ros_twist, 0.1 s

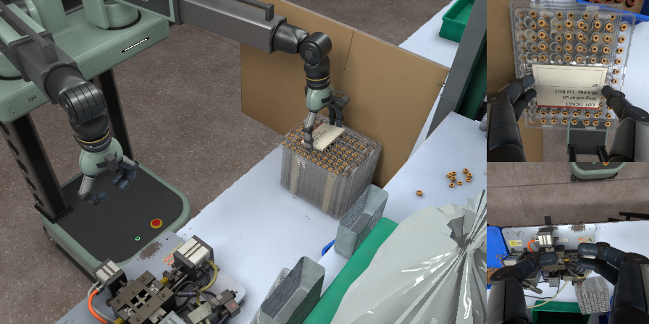R 592 -282 272, 0 0 -100, 0 100 0, 26, tips 0 -22 129, 12 21 131, -12 21 130. L 781 253 193, 21 1 -98, -1 -100 -2, 101, tips 0 61 145, 12 -57 146, -12 -57 147. Camera 1249 -600 1034, -47 53 -71, 75 66 -1

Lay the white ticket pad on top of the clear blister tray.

right_twist: {linear: {x: 0.000, y: 0.000, z: 0.000}, angular: {x: 0.00, y: 0.00, z: 0.00}}
right_gripper: {position: 0.027}
right_thumb: {thumb_x: 0.000, thumb_y: 0.000, thumb_z: 0.000}
right_index: {index_x: 0.000, index_y: 0.000, index_z: 0.000}
right_middle: {middle_x: 0.000, middle_y: 0.000, middle_z: 0.000}
left_twist: {linear: {x: -0.001, y: 0.001, z: -0.010}, angular: {x: 0.00, y: 0.00, z: 0.00}}
left_gripper: {position: 0.091}
left_thumb: {thumb_x: 0.000, thumb_y: 0.000, thumb_z: 0.000}
left_index: {index_x: 0.000, index_y: -0.014, index_z: -0.007}
left_middle: {middle_x: 0.000, middle_y: -0.015, middle_z: -0.007}
